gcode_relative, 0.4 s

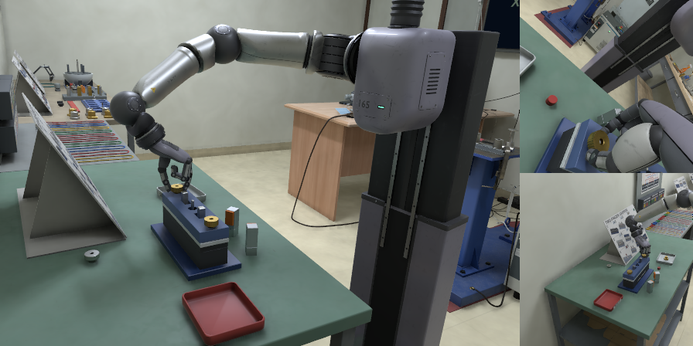R 464 -248 107, 1 1 -100, -89 45 0, 11, tips 12 23 104, 12 57 106, 5 37 54, -8 34 49. Base. Camera 886 547 436, -61 -73 -31, -78 63 5

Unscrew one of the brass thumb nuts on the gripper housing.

G91 G1 X0.2 Y0.1 Z0.1 A0.1 B-0.4 C47.5 S0.0
M100 (middle) 0.0 1.0 -1.0
M100 (ring) 0.0 1.0 -0.5
